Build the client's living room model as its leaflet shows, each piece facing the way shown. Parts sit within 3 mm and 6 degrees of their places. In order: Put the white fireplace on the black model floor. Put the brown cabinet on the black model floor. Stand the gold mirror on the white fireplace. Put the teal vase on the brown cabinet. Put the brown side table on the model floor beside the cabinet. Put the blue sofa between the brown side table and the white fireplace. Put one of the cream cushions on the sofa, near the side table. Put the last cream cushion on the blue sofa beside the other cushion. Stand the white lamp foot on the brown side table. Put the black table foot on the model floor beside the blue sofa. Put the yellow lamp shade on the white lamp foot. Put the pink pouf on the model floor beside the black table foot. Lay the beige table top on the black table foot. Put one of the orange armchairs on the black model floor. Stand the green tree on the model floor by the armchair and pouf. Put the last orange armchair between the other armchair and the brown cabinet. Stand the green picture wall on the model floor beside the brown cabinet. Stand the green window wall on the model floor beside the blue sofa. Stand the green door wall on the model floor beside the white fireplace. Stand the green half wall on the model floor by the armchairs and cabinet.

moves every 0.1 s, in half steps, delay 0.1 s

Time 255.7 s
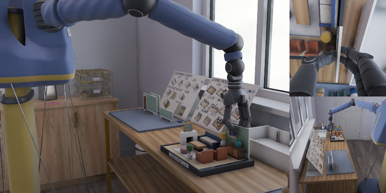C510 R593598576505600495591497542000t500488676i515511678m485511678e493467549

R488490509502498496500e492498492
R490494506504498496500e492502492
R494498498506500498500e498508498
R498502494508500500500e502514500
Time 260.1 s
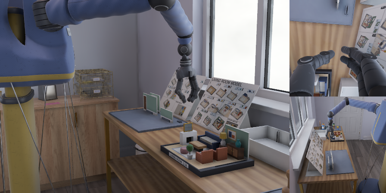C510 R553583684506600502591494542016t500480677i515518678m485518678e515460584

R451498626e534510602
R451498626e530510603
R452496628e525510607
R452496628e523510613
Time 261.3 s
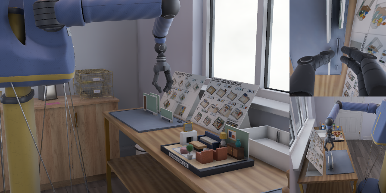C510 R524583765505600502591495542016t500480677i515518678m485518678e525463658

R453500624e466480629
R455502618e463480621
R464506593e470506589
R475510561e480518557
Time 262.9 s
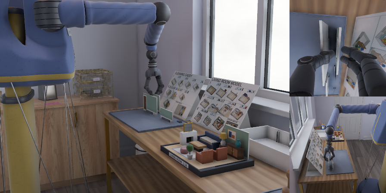C510 R512595796505600503591494541016t500480677i515518678m485518678e516470693

R498502500
hold
Rt500504500i500496500m500496500
Rt500505500i500495500m500495500
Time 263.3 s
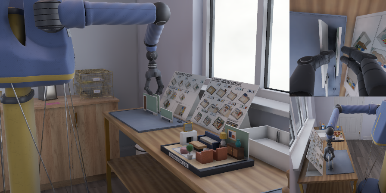C510 R512596796505600503591494541016t500480677i515518678m485518678e516470693

Rt500505500i500495500m500495500
Rt500505500i500495500m500495500
Rt500505500i500495500m500495500
Rt500505500i500495500m500495500
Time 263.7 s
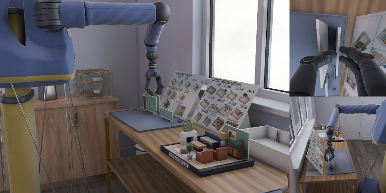C510 R512596796505600503591494541004t500486677i515513678m485513678e516470693

Rt500504499i500497499m500497499
Rt500511495i500492496m500491496
Rt500519490i500486493m500486493
Rt500521489i500484492m500484492
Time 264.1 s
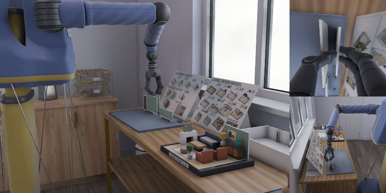C510 R512596796505600503591494541001t500488677i515511678m485511678e516470693

Rt500521489i500483492m500483492
R498486500i500483493
R498476500
R498472500
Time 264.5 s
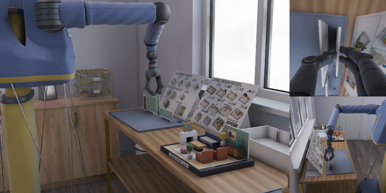C510 R512594796505600503591494541000t500488676i515511678m485511678e516470693

R496474500
hold
R498492502
hold
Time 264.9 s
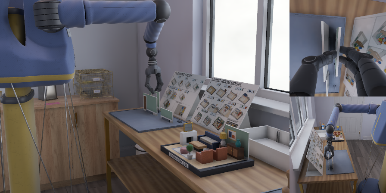C510 R512590796505600503591494541000t500488676i515511678m485511678e517467692

hold
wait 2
R498500500
hold
hold
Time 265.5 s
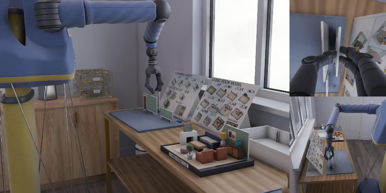C510 R512591796505600503591494541000t500488676i515511678m485511678e516467692

hold
R500472496
R505444488
R516422461498500500500
R527420427496500502500e517442437
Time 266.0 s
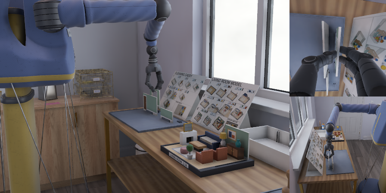C510 R513585795505600503591494541000t500488676i515511678m485511678e517464690

R540436400496500506500e522446413
R547462384494500506500e518440407
R549484378494500506500e514448407
R549492378494500506500e514470403
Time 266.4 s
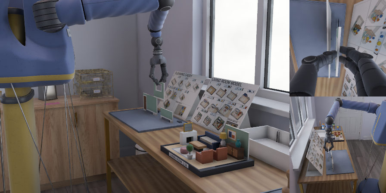C510 R521573775503600501591497542000t500488676i515511678m485511678e521451673

R549498376494500506500e514492401
R549496378494500506500e510492404
R549498378494500506500e506494406
R547498378494500504500e504498408
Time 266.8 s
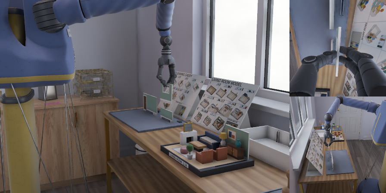C510 R532572749500600497591502542000t500488676i515511678m485511678e524446651

R547498378494500504500e500498410
R549496378494500504500e496494414
R549496378494500506500e493496420
R549496378494500506500e491496424
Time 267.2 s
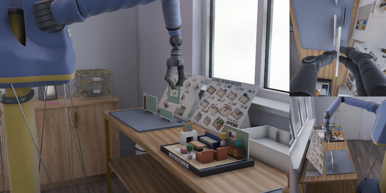C510 R543572722496600494591506542000t500488676i515511678m485511678e523444630

R549498380494502504500e489498425
R549498380494502504500e487496429
R547496380494500504500
R547496378492500504500
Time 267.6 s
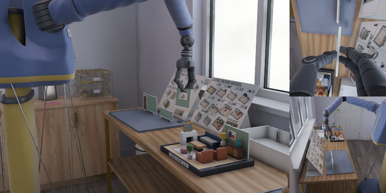C510 R554572695493599490591511541000t500488676i515511678m485511678e521442612

R549498378492500504500e486500447
R549498380494500504500e486498451
R547496380494500504500e486500455
R545494384494500504500e488502461
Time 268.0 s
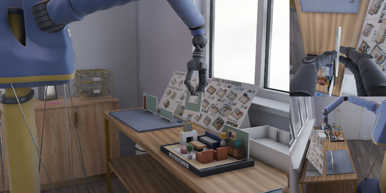C510 R564572668489598487590515540000t500488676i515511678m485511678e517442599

R538496402494500502500e491502474
R531498421494500502500
R525500439
R520500445496500500500
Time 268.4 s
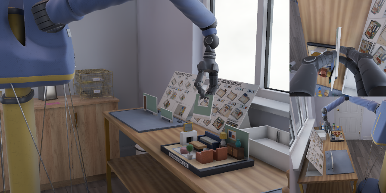C510 R573572646486598484590519540000t500488676i515511678m485511678e514441591

R518502447496500500500
R518506449496500502500
R518512449e504514500
R518518449e504514500
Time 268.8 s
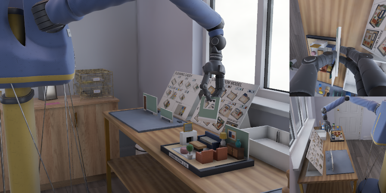C510 R578573634485597482589521539000t500488676i515511678m485511678e513443588

R516522453498500500500
R512528454
R510534458498502500500
R508540464
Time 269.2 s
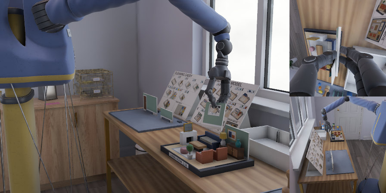C510 R582579623484597481589522539000t500488676i515511678m485511678e513446586

R505544474498500500500
R501540482
R498522492e504532498
R496504498e502520498
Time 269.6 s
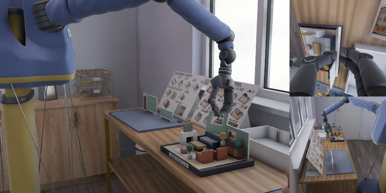C510 R583588617483597480589523538000t500488676i515511678m485511678e514452586

hold
hold
R498496502
hold
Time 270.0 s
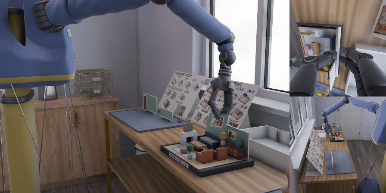C510 R583589616484597480589523538000t500488676i515511678m485511678e514454585

R498500498
R498504494
R498504492
R498502496
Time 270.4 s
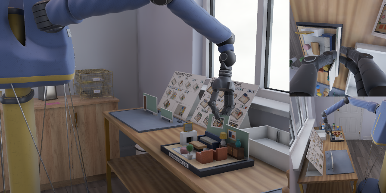C510 R584591615484597480589523538000t500488676i515511678m485511678e514454584

R498500502
R498500504
R500498504
R504498504
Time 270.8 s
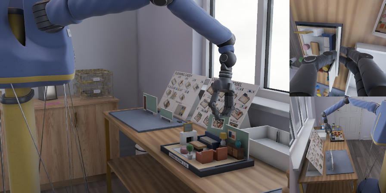C510 R584591615484597480589523538000t500488676i515511678m485511678e514455585

R506498504
R508500506
R502498502502500496500
R486496495507500488500
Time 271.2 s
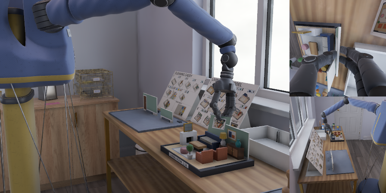C510 R586592616484597480589523538000t500489676i515511678m485511678e515456586

R473494487511500480500
R463492480515500477500
R463496482517498477500
R469500485517498481500e440526401
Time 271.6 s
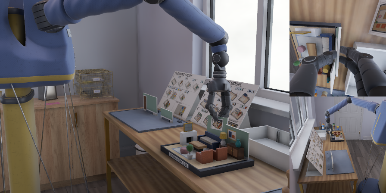C510 R581591613498599488591507540000t500489676i515511678m485511678e507454570

R480502491513498489500e455534428
R490500496
R498496502502500498500
R498496504
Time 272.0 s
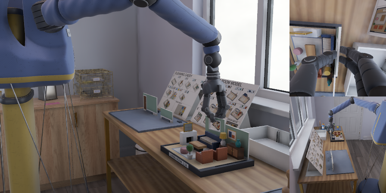C510 R578592611505600495591497541000t500489676i515511678m485511678e497458555

hold
R494496502
R492498506502500498500
R492500504504500498500
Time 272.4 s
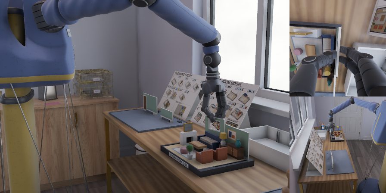C510 R577592611506600495591497541000t500489676i515511678m485511678e497458554

R494500498506500498500
R496500494506500500500
R496502494506500500500
R498504494506500500500
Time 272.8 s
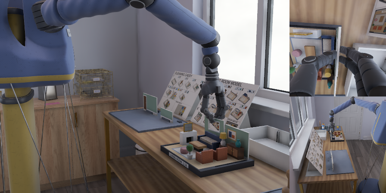C510 R577593611507600499591494541000t500489676i515511678m485511678e494459551

R500506492506500502500t500520490i500482492
R500506492506500502500
R500504496
R498500498
